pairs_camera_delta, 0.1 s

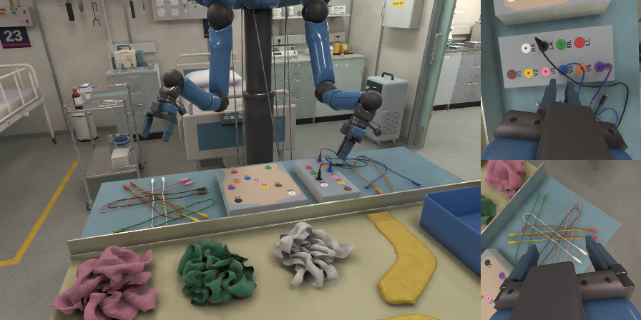R -311 -88 1173, -28 95 -13, -86 -19 47, 94. L 386 -18 1231, -38 87 31, 6 -31 95, 20. Base. Camera 630, -3 -91 -42

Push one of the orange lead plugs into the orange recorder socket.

R: position x=+0 y=+0 z=+0 | L: position x=+5 y=-13 z=-9 rotation rx=-3.8 ry=+7.4 rz=-3.6 grip=+20 | base forward=+0 left=+0 turn_left=+0.0
